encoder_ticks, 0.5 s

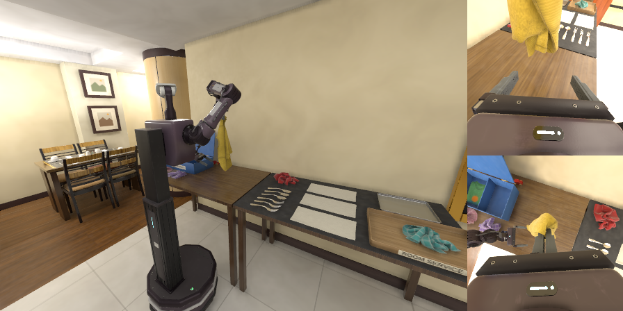R joints 149 30 -106 97 -75 31 139, 507 -68 573, 45 20 -87, 41 -91 0, 2. L joints 71 68 -105 117 -9 11 59, 446 67 186, 28 -84 -47, -95 -32 0, 110. Torso joints 801. Base. Camera -664 -966 656, 80 55 -26, 56 -83 -3
3746,2387,842,3152,1196,2405,3624,2,2860,2818,851,3383,1943,2172,2722,110,801,0,0,2048

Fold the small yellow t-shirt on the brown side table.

3780,2331,810,3145,1173,2394,3775,0,2857,2844,851,3406,1949,2157,2727,110,801,0,0,2048
